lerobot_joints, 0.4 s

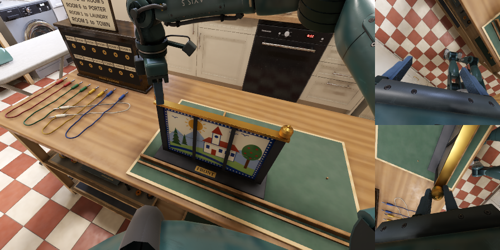R joints 115 6 -119 70 -56 76 140, 525 -16 1041, 0 0 -100, -100 -5 0, 26. L joints 10 119 5 120 123 -89 28, 316 373 1135, 0 0 -100, 0 -100 0, 110. Torso joints 407. Base. Head -11 45. Camera 109 -15 1338, 69 -14 -71, -19 -98 0
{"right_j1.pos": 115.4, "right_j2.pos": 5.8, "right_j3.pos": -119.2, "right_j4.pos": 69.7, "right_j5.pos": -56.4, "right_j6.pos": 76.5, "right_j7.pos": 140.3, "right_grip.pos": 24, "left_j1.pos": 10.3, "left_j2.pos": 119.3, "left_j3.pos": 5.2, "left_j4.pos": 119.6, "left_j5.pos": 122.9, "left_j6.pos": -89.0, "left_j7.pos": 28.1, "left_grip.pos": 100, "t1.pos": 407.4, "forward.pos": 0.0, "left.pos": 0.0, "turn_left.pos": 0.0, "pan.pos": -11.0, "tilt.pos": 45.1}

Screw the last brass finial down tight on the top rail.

{"right_j1.pos": 113.9, "right_j2.pos": 6.9, "right_j3.pos": -116.2, "right_j4.pos": 69.8, "right_j5.pos": -59.2, "right_j6.pos": 78.2, "right_j7.pos": 120.5, "right_grip.pos": 38, "left_j1.pos": 10.2, "left_j2.pos": 119.3, "left_j3.pos": 5.2, "left_j4.pos": 119.6, "left_j5.pos": 123.0, "left_j6.pos": -89.0, "left_j7.pos": 28.1, "left_grip.pos": 100, "t1.pos": 407.4, "forward.pos": 0.0, "left.pos": 0.0, "turn_left.pos": 0.0, "pan.pos": -10.9, "tilt.pos": 45.0}
